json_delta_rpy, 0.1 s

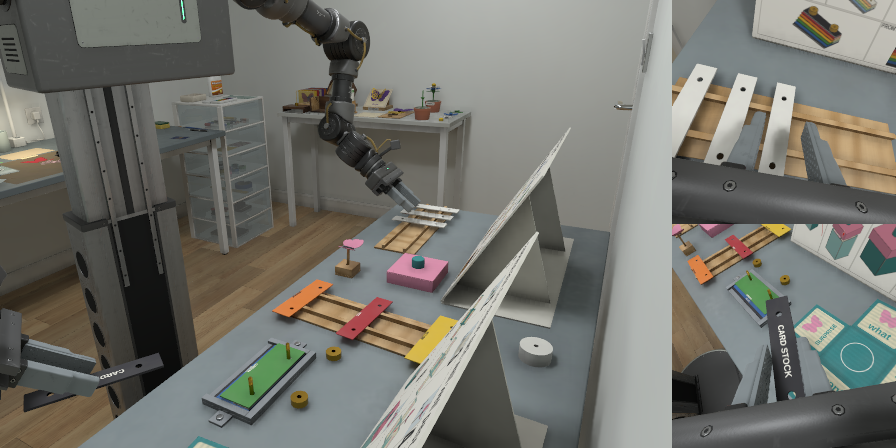R 472 -291 144, 21 76 -62, 96 -27 0, 27. L 266 579 62, 76 22 -62, 28 -96 0, 38. Base. Camera 990 -407 487, -66 65 -37, 71 70 -3

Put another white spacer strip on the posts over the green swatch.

{"right": {"grip": 0.20}, "left": {"position": {"x": 2.2, "y": 0.5, "z": -7.0}}}
